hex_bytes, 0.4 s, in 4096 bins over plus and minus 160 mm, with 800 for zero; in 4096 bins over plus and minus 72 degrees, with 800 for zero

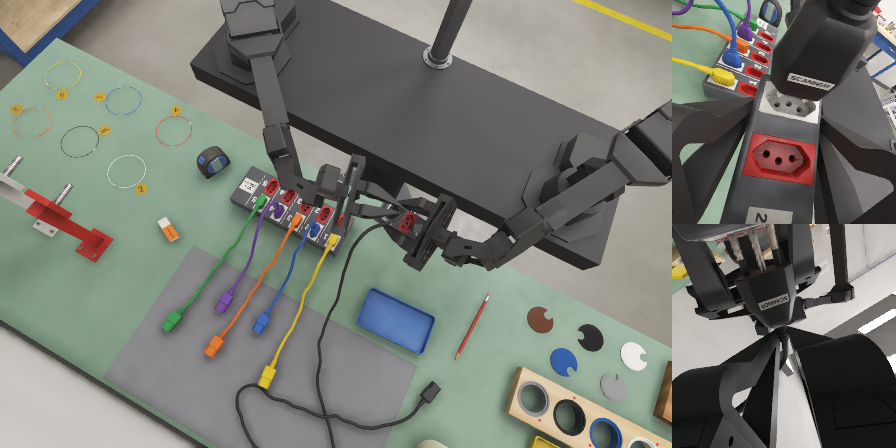R 146 627 251, 95 -11 -29, 26 -24 94, 8. L 158 714 269, -67 51 54, 50 -23 84, 49. Camera 856, 5 94 33, 100 -6 0

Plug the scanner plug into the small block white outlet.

83980280A7FC80F7FFEF482C7FA7F47FF8057FF521
